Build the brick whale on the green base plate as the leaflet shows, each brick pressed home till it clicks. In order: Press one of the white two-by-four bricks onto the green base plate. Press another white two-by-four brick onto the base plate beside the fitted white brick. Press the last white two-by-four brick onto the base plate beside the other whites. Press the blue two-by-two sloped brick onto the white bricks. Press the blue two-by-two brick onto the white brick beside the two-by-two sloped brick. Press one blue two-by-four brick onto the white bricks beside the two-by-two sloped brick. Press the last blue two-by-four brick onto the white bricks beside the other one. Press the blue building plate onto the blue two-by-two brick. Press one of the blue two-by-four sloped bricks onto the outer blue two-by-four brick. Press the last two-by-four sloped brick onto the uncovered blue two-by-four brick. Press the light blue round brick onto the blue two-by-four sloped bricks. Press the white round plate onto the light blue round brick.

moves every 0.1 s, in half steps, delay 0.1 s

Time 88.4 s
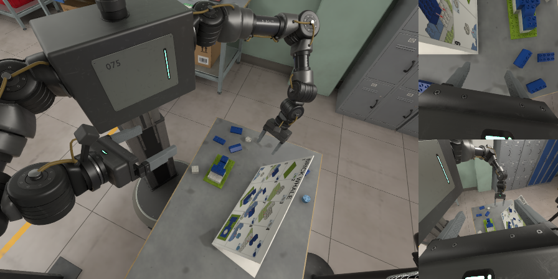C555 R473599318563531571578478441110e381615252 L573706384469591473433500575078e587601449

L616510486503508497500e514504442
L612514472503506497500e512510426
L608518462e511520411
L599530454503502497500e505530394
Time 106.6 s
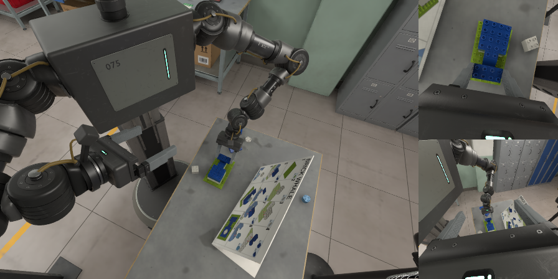C555 R473599318563531572578478441110e381615252 L523718373481590461411501545063e584625434

L500488500
hold
hold
hold
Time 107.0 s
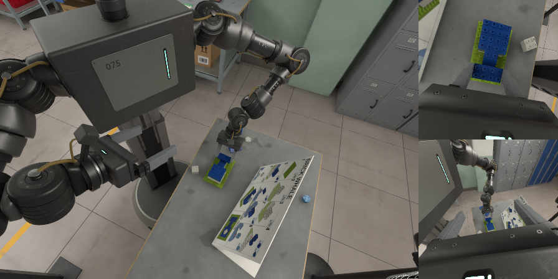C555 R473599318563531572578478441110e381615252 L523717373481590462411500545063e584624434

L500506500
L499510501499500501510
L499508501
hold
hold
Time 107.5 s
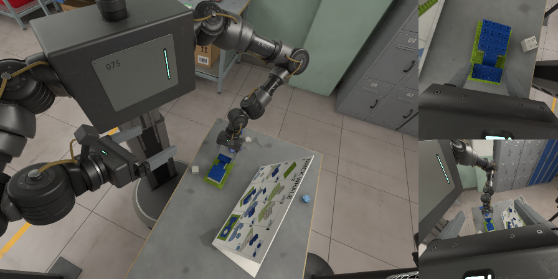C555 R473599318563531572578478441110e381615252 L523718373480590461411500545073e584625434

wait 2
L500492500
L500482500
L503470503500494500500
L506462508500488500505
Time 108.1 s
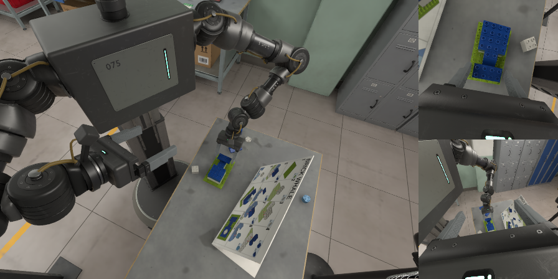C555 R473599318563531572578478441110e381615252 L523717373480590461411500545073e584624435

L513464515500476500500
L518474522500466500500
L525488532500460500500e491492550
L529498539500458500500e489494555
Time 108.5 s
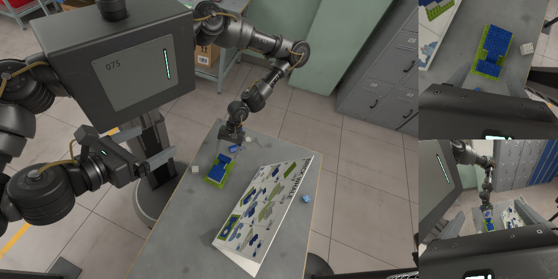C555 R473599318563531572578478441110e381615252 L525710376486590458405500531078e584621441

L535504547500458500500e485492563
L538510553500460500500
L538522553500460500500
L534536546499458499500
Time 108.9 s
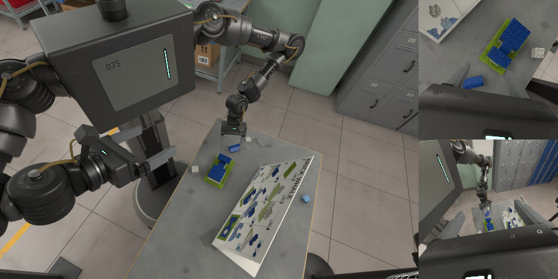C555 R473599318562531572578478442110e381615252 L532710385499590457400499502078e581619453

L528544538499458499500
L523546531500462500500
L517538519500470500500
L509524511500480500500
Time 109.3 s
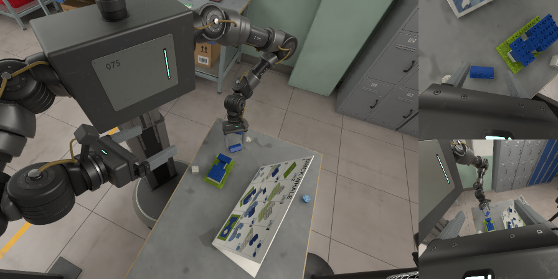C555 R473599318563531572578478441110e381615252 L538718393511590458404499474078e577624458

L503512506501490499500
hold
L500500500
hold
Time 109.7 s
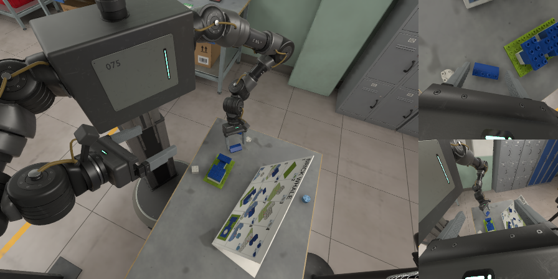C555 R473599318563531572578478441110e381615252 L539722395515590459406500465078e575627458

hold
L501510499
L504522498500498500500
L503530497
L501528499
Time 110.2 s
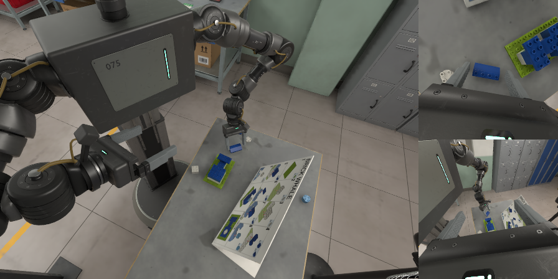C555 R473599318563531572578478441110e381615252 L540724395515590459407500464078e575628457

L501520499
L500512500
hold
hold
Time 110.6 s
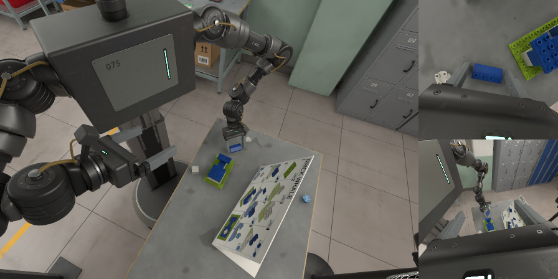C555 R473599318563531572578478441110e381615252 L540728394516590460407500464078e575630456

hold
L500500500500500500460
L500500500500500500460
L500500500500500500460
L500500500500500500460
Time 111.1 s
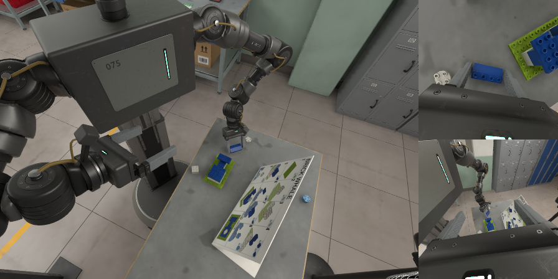C555 R473599318563531572578478441110e381615252 L540729395516590460407500464064e574631456

L500500500500500500490
L500500500500500500490
L500500500500500500490
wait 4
L500490500
L500480500500502500500
L498460496499504499500e511476505
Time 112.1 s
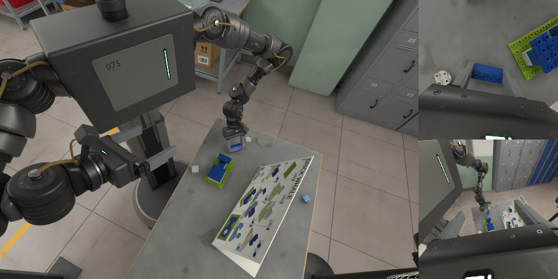C555 R473599318563531572578478441110e381615252 L540727394515590460407500464063e575630456

L494442489497510500500
L487426476499518501500
L479422467500526500500
L471430455499534499500
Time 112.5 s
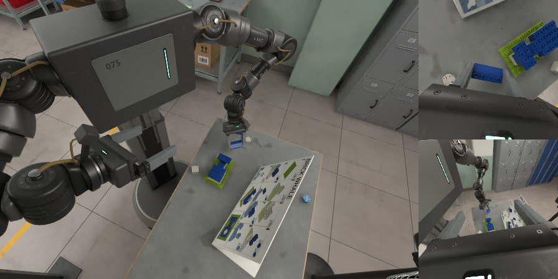C555 R473599318563531572578478441110e381615252 L538715391512590457404500473063e577624457

L463448449497538500500
L456468444499540501500
L449482440499540501500
L440494435499542501500e522518405
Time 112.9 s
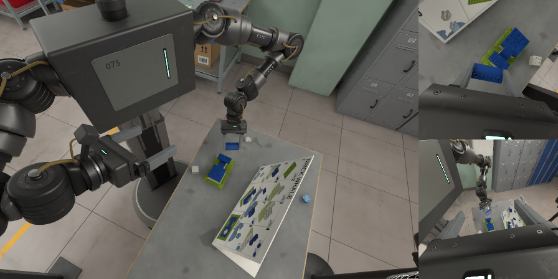C555 R473599318563531571578478441110e381615252 L530705381500589455400500499063e581620452

L436500428499542501500e520522381
L437508418500540500500e516518352
L443514415501538499500
L456520419504534498500
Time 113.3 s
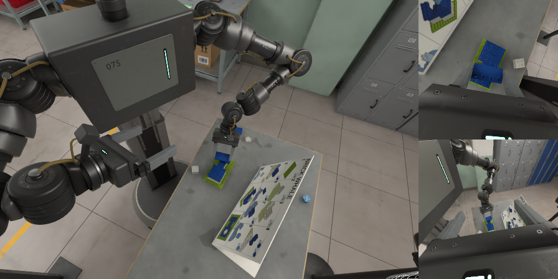C555 R473599318563531571578478441110e381615252 L518706366487589456404500527063e585624430

L469528429504530498500
L482532452503520500500
L491534475503510500500
L498528490500504500500
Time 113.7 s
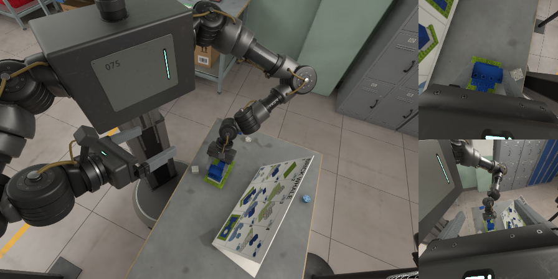C555 R473599318563531572578478441110e381615252 L512712353480590461410500544063e583625406

L500518497
L501508501
hold
hold
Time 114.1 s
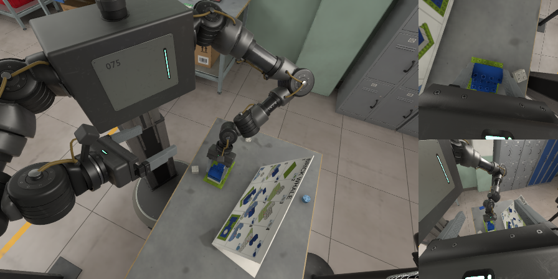C555 R473599318563531572578478441110e381615252 L512715352480590461411500545063e582628405

hold
hold
L500502500501498499500
L499504499
L500506497
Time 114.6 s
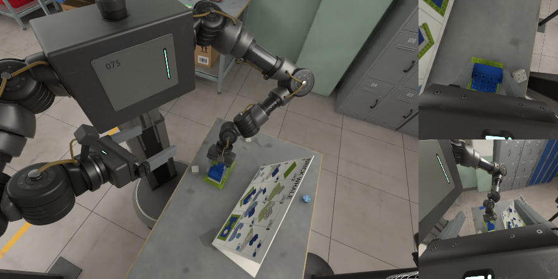C555 R473599318563531572578478441110e381615252 L512715352480590461411500545063e582628405

L500508500
hold
hold
hold
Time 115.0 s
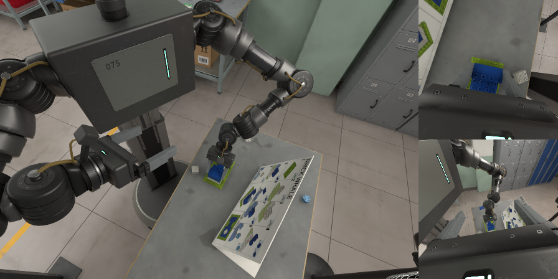C555 R473599318563531572578478441110e381615252 L512717352481590461410500544063e581629404

hold
L500500500
L501500499
hold
L501502499
L500508497
L500516497
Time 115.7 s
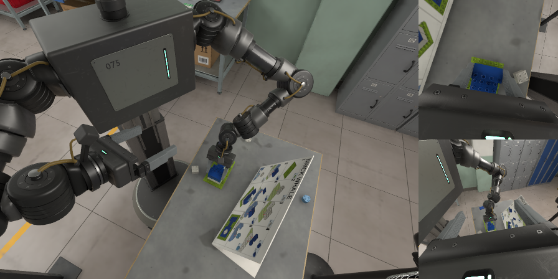C555 R473599318563531572578478441110e381615252 L512717352481590461410500545063e581629404

L498524496501500499500
L498530496504500498500
L498528496
hold
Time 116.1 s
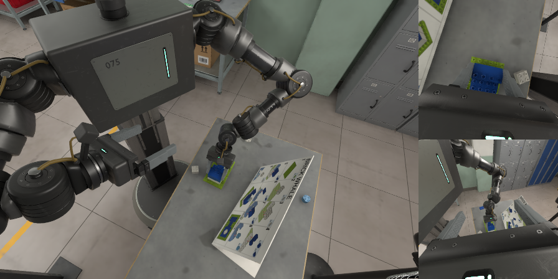C555 R473599319563531571578478442110e381615252 L512717352481590461410500544063e581629404

L500518497501500501500
L500508497
L499500499499500501500
L500492500
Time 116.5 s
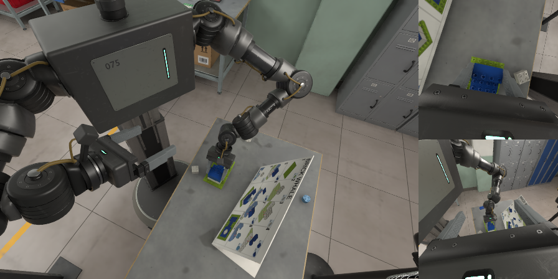C555 R473599318563531571578478441110e381615252 L512717352481590462410500545063e581629404

L500490500
hold
hold
hold
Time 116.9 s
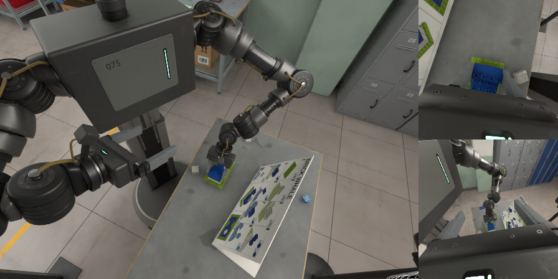C555 R473599318563531571578478441110e381615252 L512716352481590461410500545063e581629404

hold
L500504500
L500508500500500500510
L499508501
